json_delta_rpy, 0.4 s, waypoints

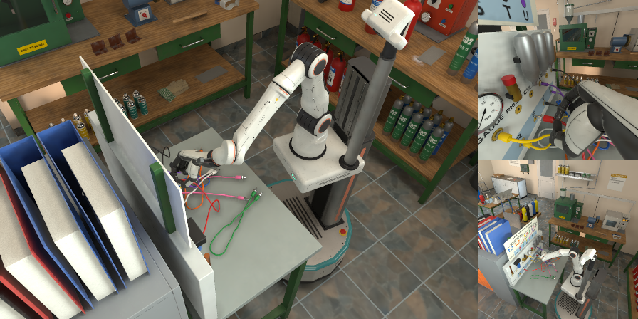R 686 42 194, 59 13 -80, 22 -98 0, 0, tips 26 55 155, 28 74 158, 9 64 89, -14 61 79, -31 59 72. Base. Camera 831 952 1409, -26 -58 -77, -92 39 1

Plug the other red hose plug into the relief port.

{"arm": {"position": {"x": 42.4, "y": 6.5, "z": -6.0}, "rotation": {"roll": 0.0, "pitch": -0.1, "yaw": -0.4}, "thumb": {"thumb_x": 0.2, "thumb_y": 15.1, "thumb_z": -8.1}, "index": {"index_x": 1.2, "index_y": -15.2, "index_z": -9.4}, "middle": {"middle_x": -0.1, "middle_y": -0.6, "middle_z": 0.3}, "ring": {"ring_x": -0.7, "ring_y": -0.2, "ring_z": 0.0}, "little": {"little_x": 0.7, "little_y": -0.2, "little_z": 0.6}}}
